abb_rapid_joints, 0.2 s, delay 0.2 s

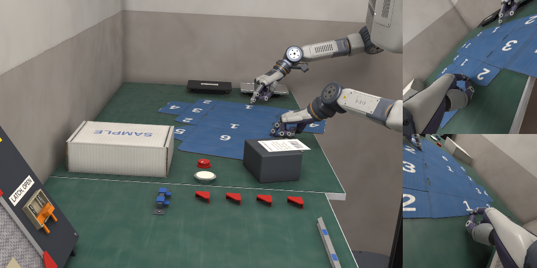R joints -23 47 3 103 75 -37 -42, 416 -367 -3, 15 9 -98, 84 52 18, 0, tips 32 78 94, 28 110 122, 5 40 64, -10 37 59, -22 37 55. L joints 7 41 -59 120 -4 -48 43, 373 68 -3, 15 -10 -98, -83 53 -18, 0, tips 33 -78 95, 29 -109 122, 6 -40 64, -10 -38 59, -22 -37 55. Torso joints 771. Camera 615 1524 520, 2 -94 -33, -100 -3 5
T_ROB_R: MoveAbsJ [-23.3,47.5,3.1,102.5,75.4,-36.8,-41.8], vmax, fine, tool0;
T_ROB_R: g_MoveTo 0.0;
T_ROB_R: Set_thumb [32.4,78.1,94.4];
T_ROB_R: Set_index [27.9,109.9,121.6];
T_ROB_R: Set_middle [5.3,39.8,63.9];
T_ROB_R: Set_ring [-10.0,37.4,58.9];
T_ROB_R: Set_little [-21.6,37.3,54.7];
T_ROB_L: MoveAbsJ [6.5,40.5,-58.7,119.8,-4.4,-47.9,42.8], vmax, fine, tool0;
T_ROB_L: g_MoveTo 0.0;
T_ROB_L: Set_thumb [33.0,-77.9,94.8];
T_ROB_L: Set_index [28.6,-109.3,121.8];
T_ROB_L: Set_middle [5.5,-40.1,64.2];
T_ROB_L: Set_ring [-10.0,-37.5,58.5];
T_ROB_L: Set_little [-22.3,-37.5,54.8];
Set_torso [771.2];

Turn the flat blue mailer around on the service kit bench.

T_ROB_R: MoveAbsJ [-41.1,42.8,8.8,115.8,67.2,-32.3,-38.3], vmax, fine, tool0;
T_ROB_R: Set_thumb [32.4,78.0,94.4];
T_ROB_R: Set_index [29.5,107.5,122.5];
T_ROB_R: Set_middle [5.4,39.7,64.6];
T_ROB_R: Set_ring [-10.2,37.5,58.6];
T_ROB_R: Set_little [-21.5,37.1,55.0];
T_ROB_L: MoveAbsJ [14.3,43.8,-58.8,114.2,5.7,-42.8,40.4], vmax, fine, tool0;
T_ROB_L: Set_thumb [32.9,-77.9,94.8];
T_ROB_L: Set_index [28.8,-110.0,121.6];
T_ROB_L: Set_middle [5.5,-39.9,64.4];
T_ROB_L: Set_ring [-10.0,-37.6,58.7];
T_ROB_L: Set_little [-21.9,-37.1,55.0];
